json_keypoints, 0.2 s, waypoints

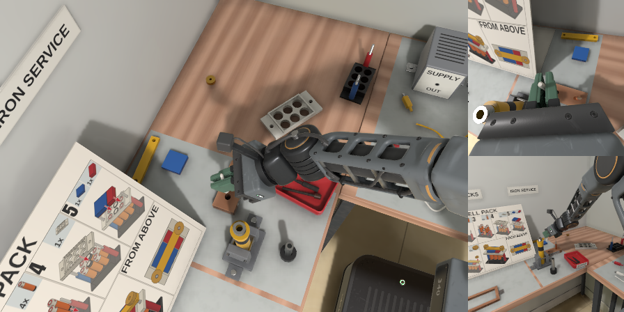R 639 -72 147, 76 32 -57, 38 -92 0, 4. Camera 480 141 828, 21 -36 -91, -94 -34 -8
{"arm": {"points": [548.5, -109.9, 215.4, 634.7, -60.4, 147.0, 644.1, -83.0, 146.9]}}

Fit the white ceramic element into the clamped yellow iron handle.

{"arm": {"points": [527.2, -82.2, 253.4, 614.0, -34.4, 185.0, 621.9, -53.3, 184.9]}}
